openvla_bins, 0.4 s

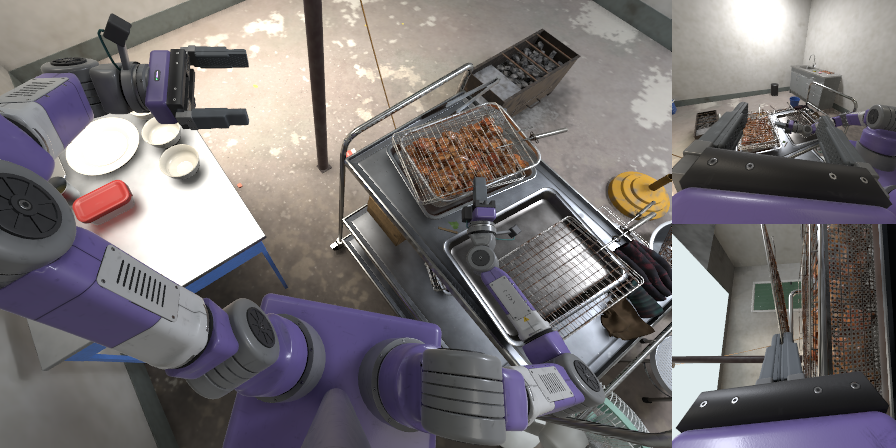R 395 -113 913, 11 -93 34, 14 35 93, 3. L -145 -206 497, 99 -5 10, 8 96 -28, 94. Camera 927, 0 -40 -92

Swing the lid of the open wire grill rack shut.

128 129 130 127 124 130 49 128 128 128 128 128 128 255
